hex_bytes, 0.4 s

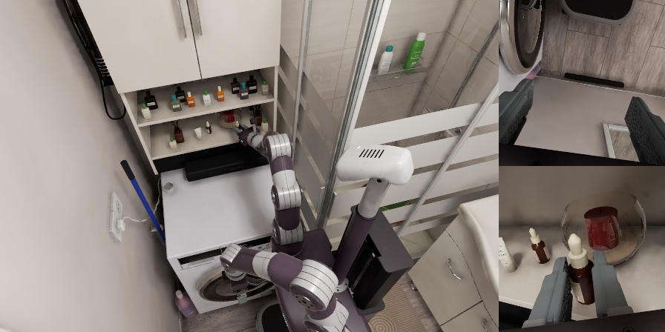R -99 990 1103, -57 19 80, 81 -1 58, 24. L -82 1062 378, 0 100 0, 24 0 -97, 94. Camera 2062, -3 76 65, 100 4 0

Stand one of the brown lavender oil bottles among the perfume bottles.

BB178C5DB8C68037D6FFF8018057FF800800800000
